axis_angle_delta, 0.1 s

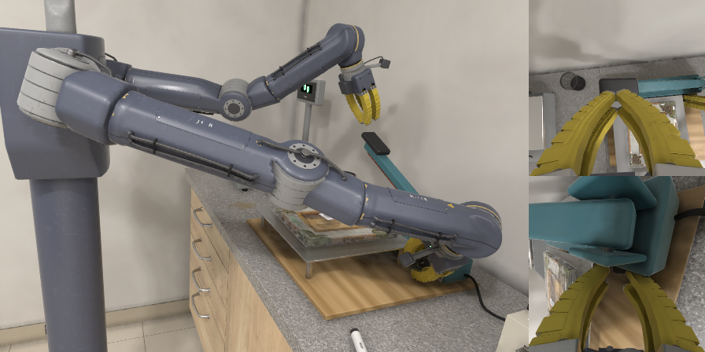R 787 -380 42, 20 68 -71, 3 -73 -69, 26. L 813 -73 333, 50 2 -87, 3 -100 0, 0. Camera 145 -1006 479, 34 89 -29, 94 -33 7

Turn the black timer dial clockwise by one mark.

right position: 0.0 0.1 -0.5; rotation: 0.81 -0.58 -0.08 0.4; gripper: 3.1
left position: 0.1 0.0 0.0
